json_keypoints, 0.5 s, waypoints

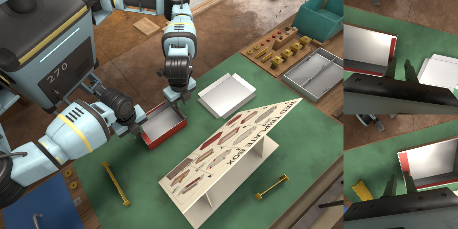R 442 -70 69, 2 1 -100, 39 92 2, 23. L 522 121 64, 0 1 -100, 39 92 1, 22. Base. Camera 767 -234 725, -33 39 -86, 85 51 -10
{"right": {"points": [439.5, -71.2, 188.7, 433.3, -89.4, 68.4, 449.9, -50.1, 69.2]}, "left": {"points": [522.2, 119.7, 183.9, 530.6, 140.7, 64.2, 514.0, 101.6, 63.7]}, "base": [0.0, 0.0, 0.000]}

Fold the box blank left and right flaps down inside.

{"right": {"points": [439.8, -71.5, 168.7, 431.4, -92.4, 48.9, 448.3, -52.8, 48.6]}, "left": {"points": [524.1, 119.5, 195.9, 531.5, 140.0, 76.0, 514.6, 100.4, 75.9]}, "base": [0.0, 0.2, 0.001]}
